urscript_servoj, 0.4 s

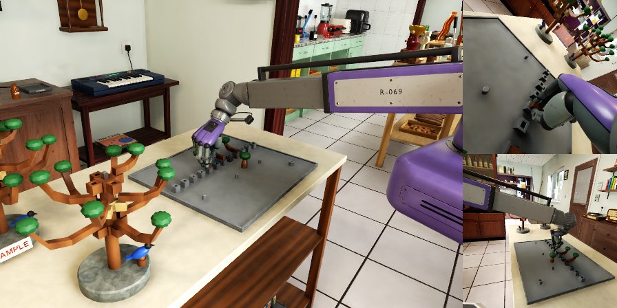R joints -10 76 229 38 -80 -110, 699 224 41, 10 3 -99, -33 94 0, 7, tips 16 37 121, 24 60 122, 7 58 123, -8 28 66, -17 30 57. Torso joints 706. Base. Camera -132 765 531, 72 -55 -42, -59 -81 5
servoj([-0.1696, 1.3247, 0.229, 0.6643, -1.3917, -1.9196])
rq_move(236)
set_thumb([0.016, 0.037, 0.121])
set_index([0.024, 0.060, 0.122])
set_middle([0.007, 0.058, 0.123])
set_ring([-0.008, 0.028, 0.066])
set_little([-0.017, 0.030, 0.057])
set_torso([0.706])
set_base([0.000, 0.000, 0.0000])

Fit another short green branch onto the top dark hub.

servoj([-0.1700, 1.3445, 0.226, 0.6620, -1.4076, -1.9062])
rq_move(255)
set_thumb([0.017, 0.053, 0.115])
set_index([0.023, 0.053, 0.120])
set_middle([0.006, 0.047, 0.118])
set_ring([-0.008, 0.029, 0.064])
set_little([-0.017, 0.031, 0.057])
set_base([0.000, 0.000, -0.0001])
